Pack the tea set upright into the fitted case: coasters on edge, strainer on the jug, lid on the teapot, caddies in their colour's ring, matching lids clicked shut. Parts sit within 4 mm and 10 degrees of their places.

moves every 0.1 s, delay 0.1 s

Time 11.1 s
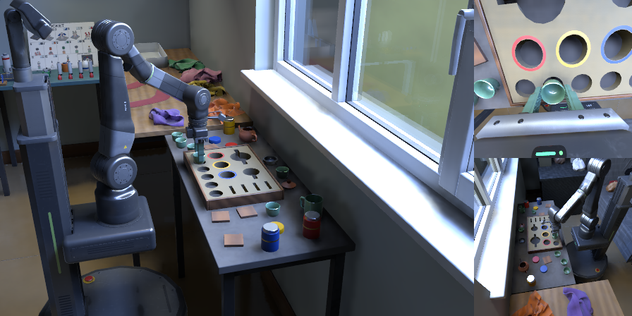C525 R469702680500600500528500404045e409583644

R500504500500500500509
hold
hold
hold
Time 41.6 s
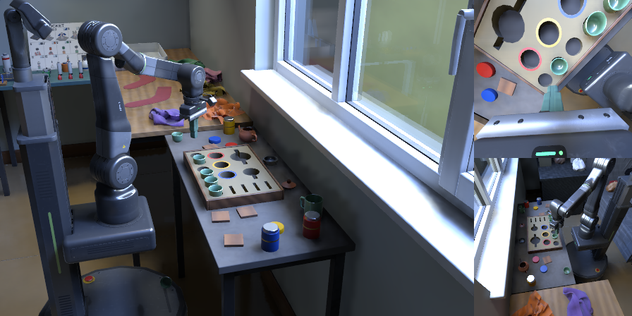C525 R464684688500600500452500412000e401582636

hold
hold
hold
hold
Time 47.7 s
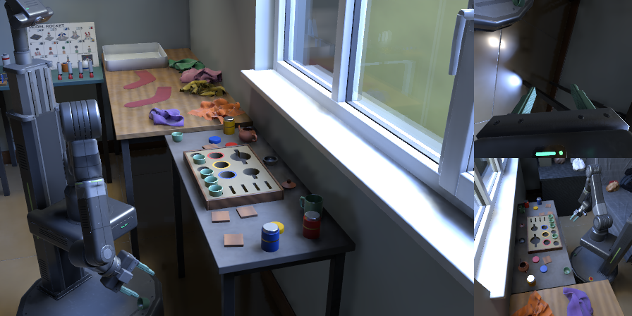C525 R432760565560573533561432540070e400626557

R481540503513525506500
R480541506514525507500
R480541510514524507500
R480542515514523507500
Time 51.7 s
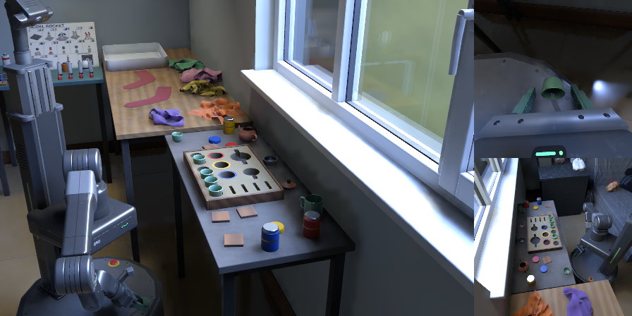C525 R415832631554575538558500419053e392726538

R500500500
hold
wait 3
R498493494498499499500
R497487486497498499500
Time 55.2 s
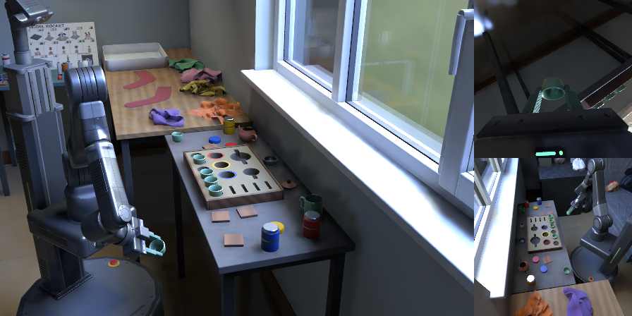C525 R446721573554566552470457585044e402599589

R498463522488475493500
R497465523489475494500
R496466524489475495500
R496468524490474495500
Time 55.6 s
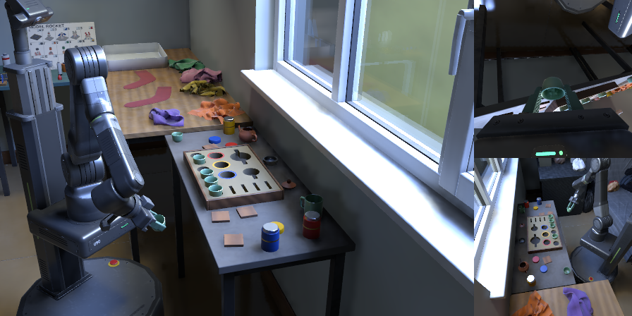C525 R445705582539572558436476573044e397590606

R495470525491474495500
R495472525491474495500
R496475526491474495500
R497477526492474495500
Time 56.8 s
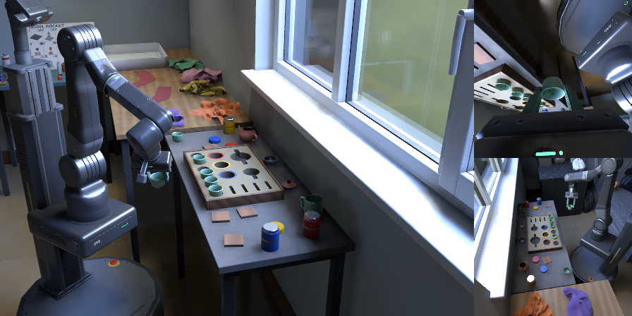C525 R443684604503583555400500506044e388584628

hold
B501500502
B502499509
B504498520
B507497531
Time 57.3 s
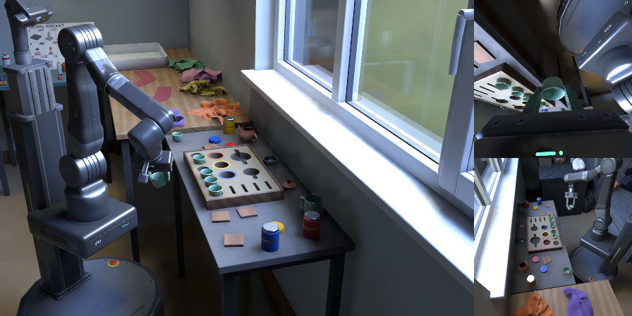C525 R445684606502583556400500504044e389584628

B510496540
B511495549
B513495557
B515494564
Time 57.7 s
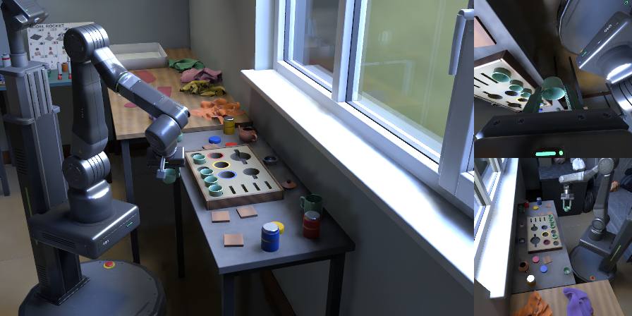C525 R453684614494583555401500489044e394584628

B516494569
B517494573
B518494576
B518493578
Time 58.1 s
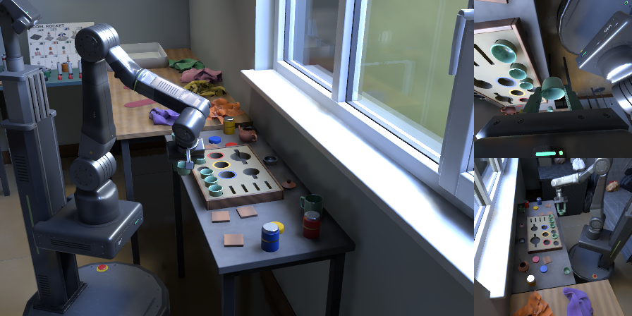C525 R463684629482583552405500467044e403584630

B518493579
B518493577
B517494574
B516494570
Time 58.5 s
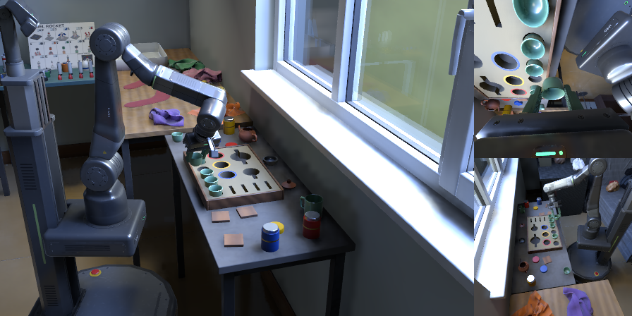C525 R470684647470583547416500446044e411584634

B515494565
B513495558
B511495550
B510496542
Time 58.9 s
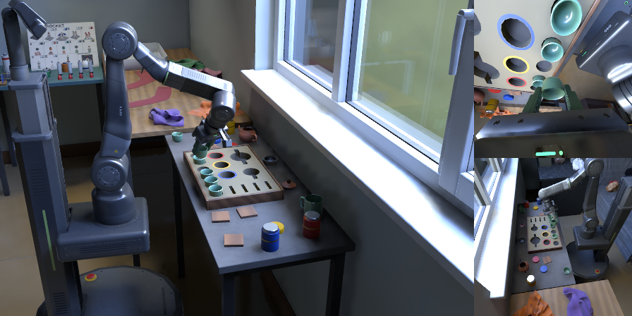C525 R472684662462583540427500432044e416584638

B508497532
B505498522
R499499500 B502499511
hold
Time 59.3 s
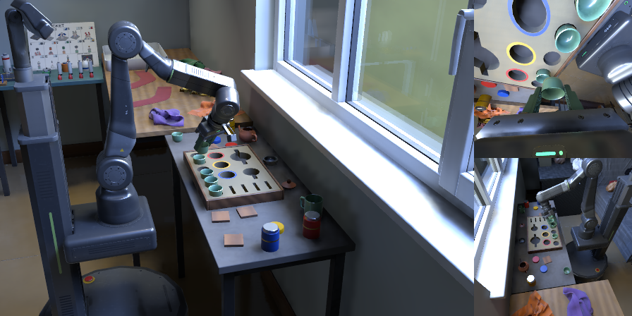C525 R472684667459583538432500427044e418584640

hold
hold
hold
R501513496498500498500
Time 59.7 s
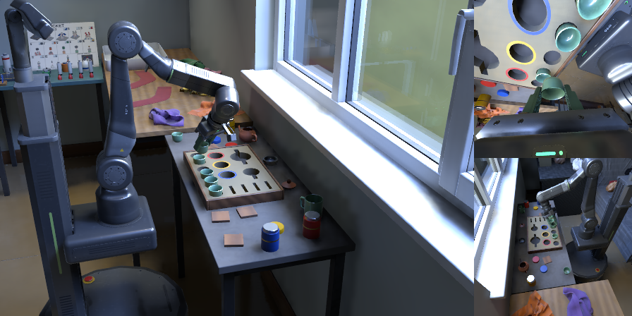C525 R472684667459583538432500427044e418584640

R501527493496500496500
R501529495497500497500
R500525498
R500518500
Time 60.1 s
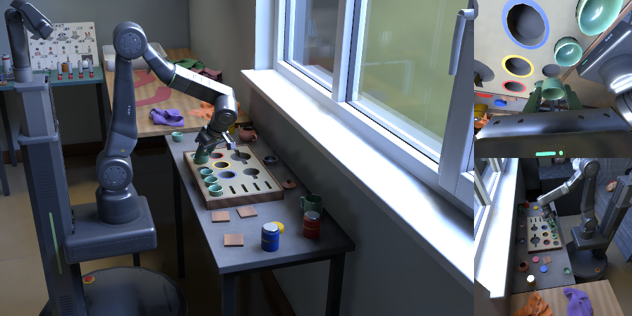C525 R473696665462586535432500427044e424585641

R499513500
R499511500
R500511500
R500509500
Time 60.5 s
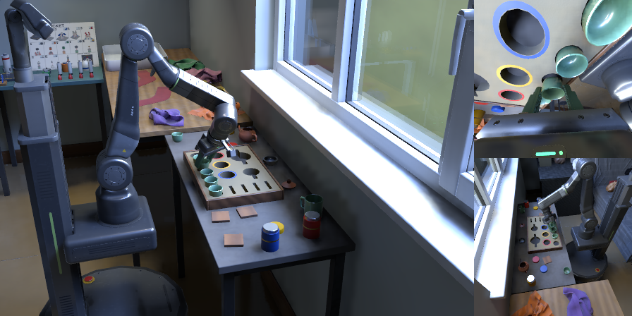C525 R473701665462586534432500427044e428586642

R499506500500500500510
hold
hold
hold
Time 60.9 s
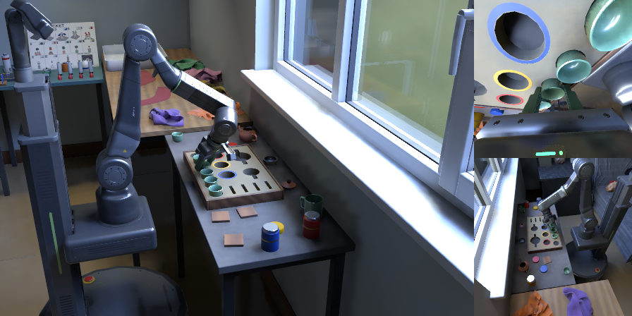C525 R473703665462586534432500427052e429586643

hold
R500500500
hold
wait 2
R499490499
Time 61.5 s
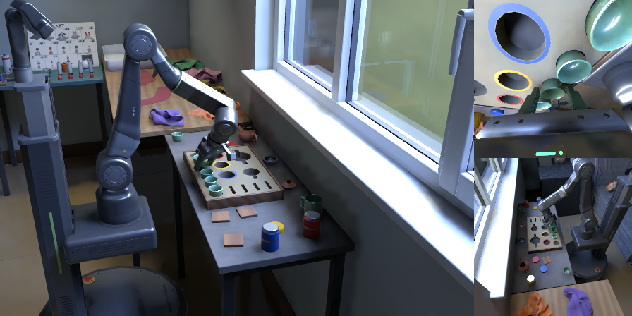C525 R473703666462586534432500427054e429586643

R498480502
R494472513499499499500
R489471527497498497500
R485479539496497495500
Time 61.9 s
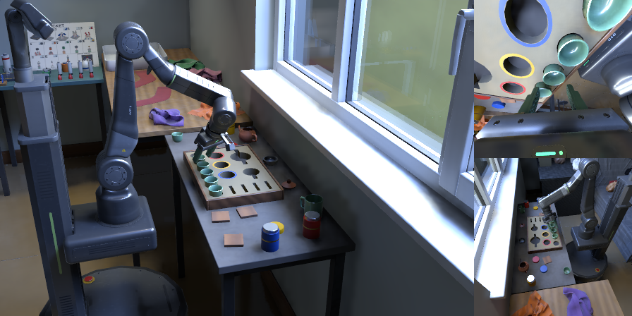C525 R470692671464588532433499426054e418584642

R482490547496497493510
R481496550495496493500
R480498550495496493500
R481501550495496493500
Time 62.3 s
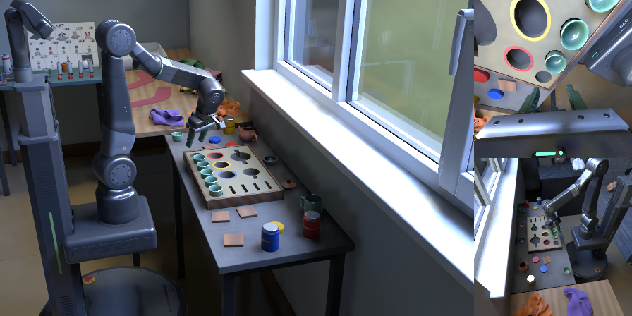C525 R462690693472593523438500422058e410583643

R481502550495496492500
R481503550495496492500
R481504550495496493500
R481506551495496493500
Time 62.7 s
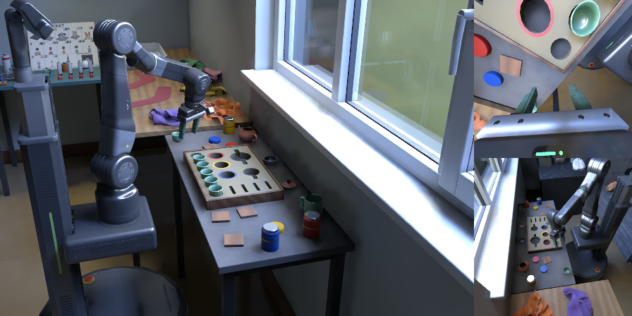C525 R453691714482597513443500418064e410583650

R481507550496496493500
R481508549496495493500
R482509549495495492500
R483513549495496492500
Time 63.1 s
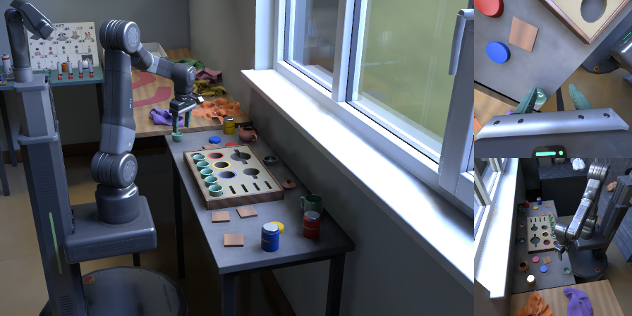C525 R445694736493600504449500414064e410587665

R484515545496497493500
R489515530497498496500
R494512515499498498500
R498506505
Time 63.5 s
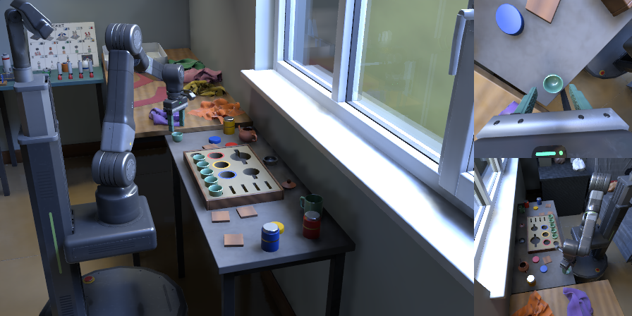C525 R439700751500600499452499412064e409592679

hold
R500500499
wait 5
R500499498
hold
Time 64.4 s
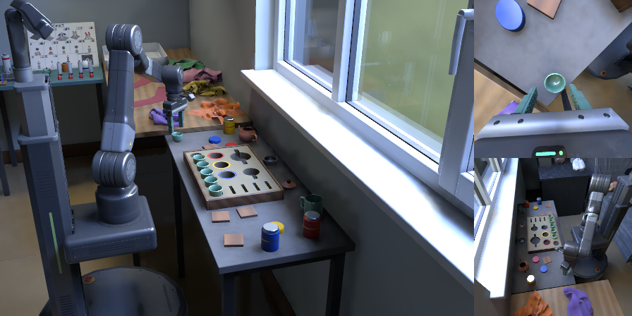C525 R439701751500600499452500412064e409592679

hold
hold
R502506495
R504513492500501500500
R503516494
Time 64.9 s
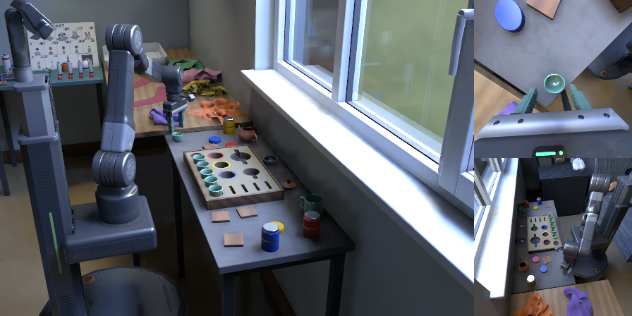C525 R440703750500600499452499412064e410592680

R501515498500500500471
R500509499
R500503499
hold
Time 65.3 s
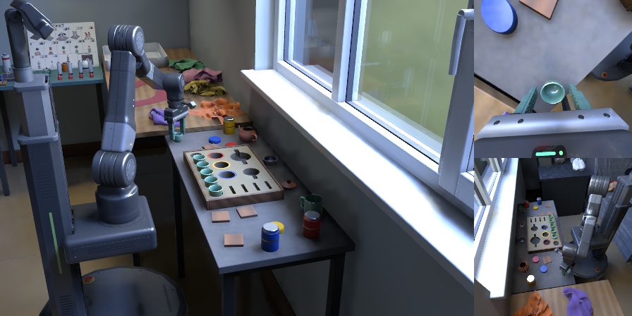C525 R440708749500600499452499412050e410593682

hold
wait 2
R500491498
R502482495
R508475480
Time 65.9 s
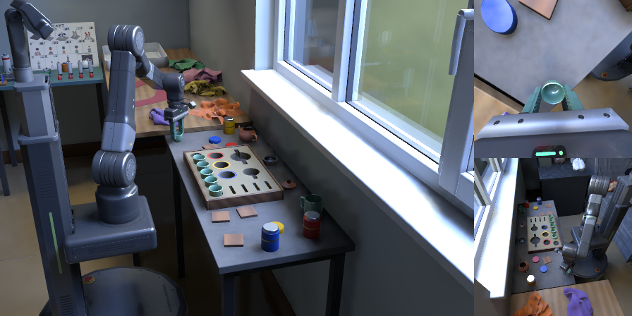C525 R440706748500600499452499412045e410592679

R515474464
R519478455
R520484453
R521488452
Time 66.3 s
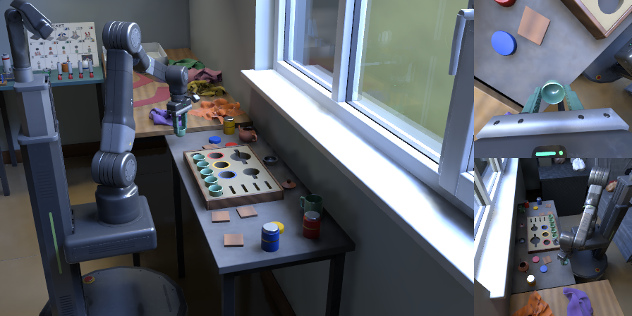C525 R447696733500600500452500412045e410586663

R521491451
R521494451
R521496451
R521501451
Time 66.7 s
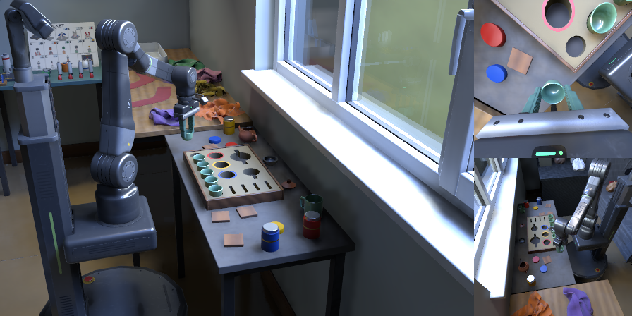C525 R457693712500600500452500412045e408583650

R520506455
R514509469
R507511483
R503507493
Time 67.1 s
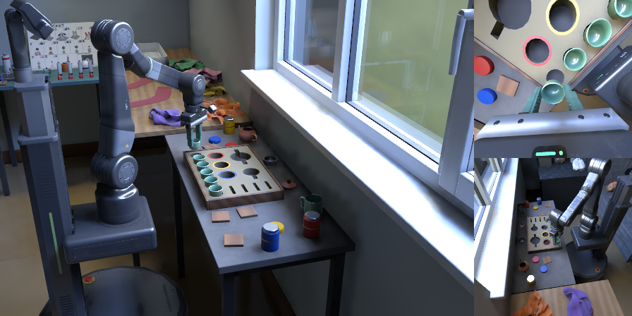C525 R464695696500600500452500412045e408583646

hold
R500500500
hold
hold
hold
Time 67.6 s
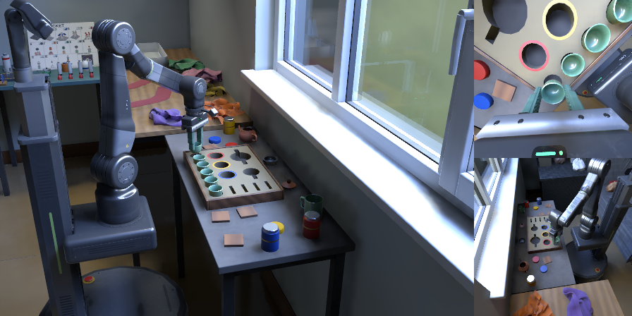C525 R465697695500600499452499412045e409583646

R501504499
R501509499
R501511499
R500511499
R500509499
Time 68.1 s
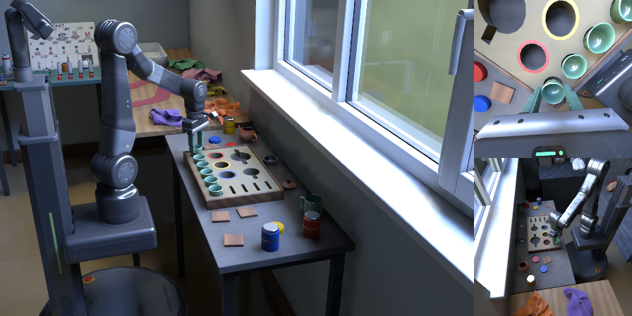C525 R465701695500600499452499412045e411583649

R500507500500500500510
R500503500500500500509
hold
hold
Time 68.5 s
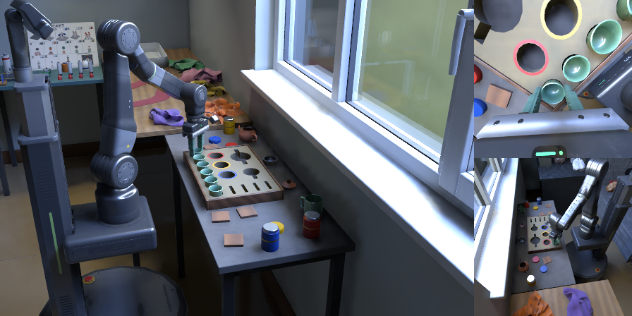C525 R465703695500600499452499412054e412584650

hold
hold
R500492500
R500482501501501501500
R503472509505504505500
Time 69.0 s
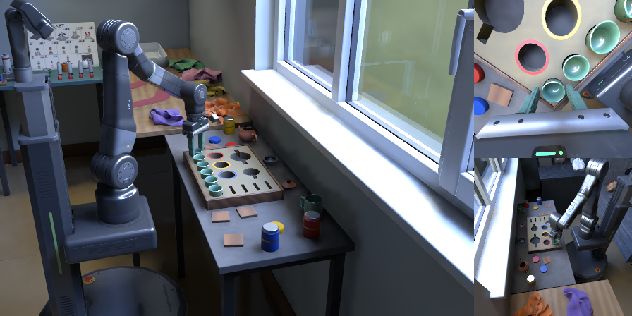C525 R465699695500600500451500413054e410583648

R506468518510508510509
R511476527513512513500
R514488534515513515500
R516500537516514516500
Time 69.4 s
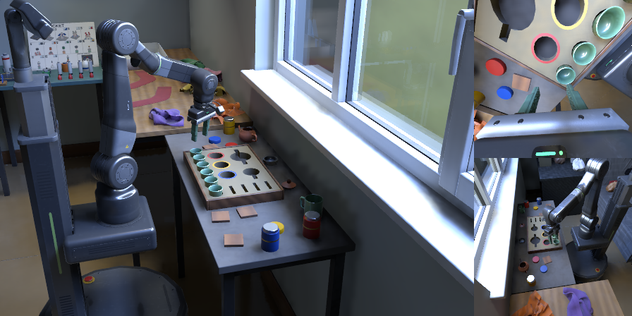C525 R469689707483597519438504422055e414584650

R516507536517514516500
R514513533517514516500
R512518530517514516500
R510524526517514516500
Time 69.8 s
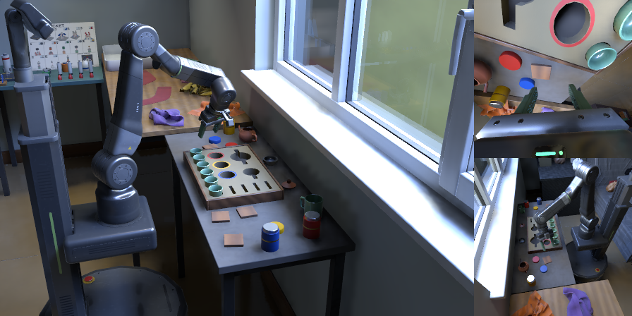C525 R475695722467582547422504438063e430589658

R508527520515513515500
R505523511510509510500
R502516504506505505500
R499508501
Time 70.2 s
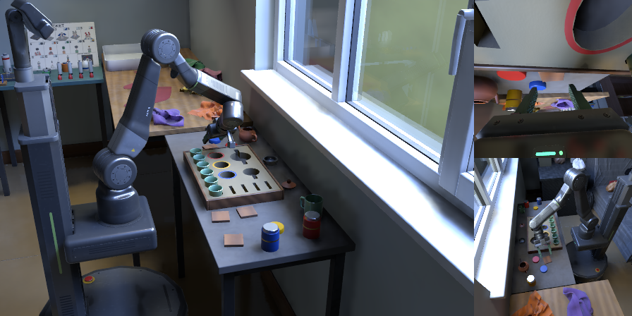C525 R478704728463567564413500450063e443595663

hold
R499500499
hold
hold
hold
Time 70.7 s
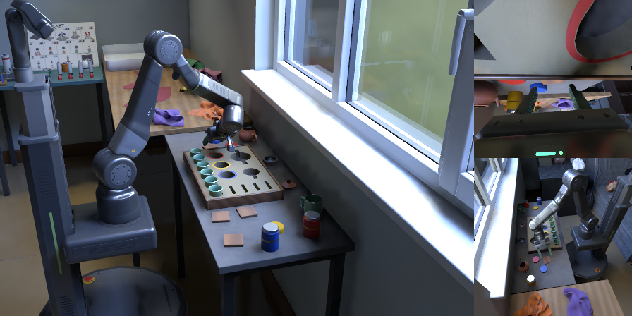C525 R478705728463567564413500450063e443595664

hold
hold
R498499500
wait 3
R500506498
R500512497500501500500
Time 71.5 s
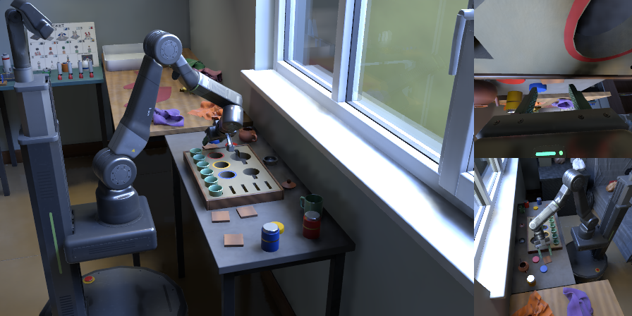C525 R478706728463567564413500450063e444595664

R499513498
R499511499500500499482
R499507499
R500503499500500500500
